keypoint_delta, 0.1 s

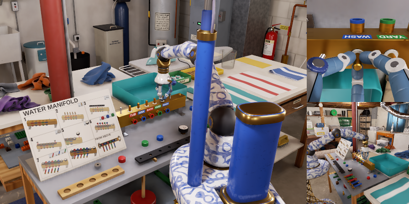R 62 726 1656, 0 100 0, -99 0 -14, 8, tips 0 -12 147, 10 5 147, -11 6 147. Base. Camera 856, 1 41 91, 100 -2 0

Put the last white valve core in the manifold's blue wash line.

R500501500504501501495501500t500498499i501500500m499500500 B500500500
